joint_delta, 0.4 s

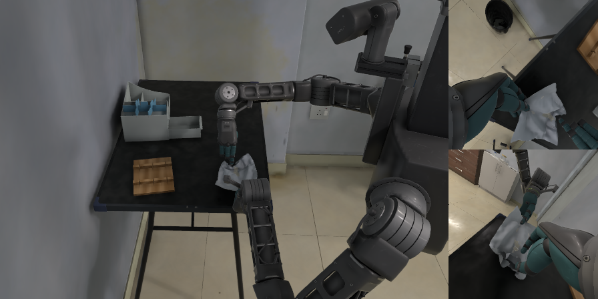R joints 66 40 -66 78 112 -85 -74, 532 -159 837, -9 7 -99, -31 95 9, 12, tips 15 28 124, 15 66 125, 6 44 74, -10 40 66. L joints 28 31 -49 122 45 -72 161, 451 -35 826, 27 -93 -26, -13 -30 94, 0, tips 18 -46 125, 22 -58 128, 5 -38 121, -13 -47 122. Torso joints 235. Base. Camera 175 897 1737, 27 -74 -61, -94 -35 2

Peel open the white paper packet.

R543497443597366529616499t501501500i500500500m500500500r500500500 L500500500500499501500500t504455470i495536482m501505497r500500500 B500500500
